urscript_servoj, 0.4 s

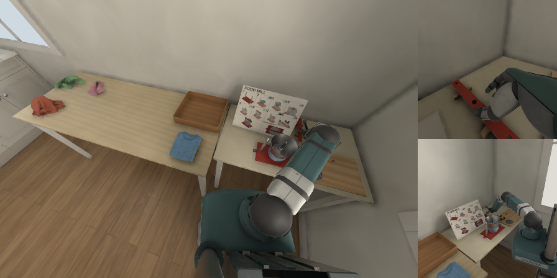R joints 43 78 61 -12 54, 652 -507 46, 64 7 -77, 11 -99 0, 27, tips 15 18 124, 15 76 126, 7 44 74. Torso joints 744. Base. Head 2 56. Camera 10 175 863, 55 2 -83, 3 -100 0
servoj([0.7543, 1.3627, 1.0714, -0.2053, 0.9485])
rq_move(184)
set_thumb([0.015, 0.018, 0.124])
set_index([0.015, 0.076, 0.126])
set_middle([0.007, 0.044, 0.074])
set_torso([0.744])
set_base([0.000, 0.000, 0.0000])
set_head([0.0287, 0.9836])

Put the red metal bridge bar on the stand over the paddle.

servoj([0.7337, 1.4672, 0.9114, -0.1475, 0.9506])
rq_move(183)
set_middle([0.006, 0.044, 0.074])
set_base([0.000, 0.000, -0.0002])
set_head([0.0275, 0.9836])
